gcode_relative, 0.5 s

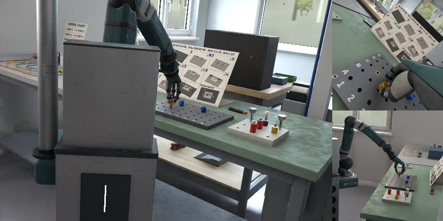R 445 -229 910, 1 0 -100, 84 -54 1, 14, tips 15 32 124, 22 62 125, 4 61 125. Base. Camera -976 -55 1272, 96 -10 -28, -8 -99 9

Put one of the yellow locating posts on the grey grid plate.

G91 G1 X-0.3 Y-0.3 Z-9.4 A-0.2 B0.1 C-0.1 S0.2
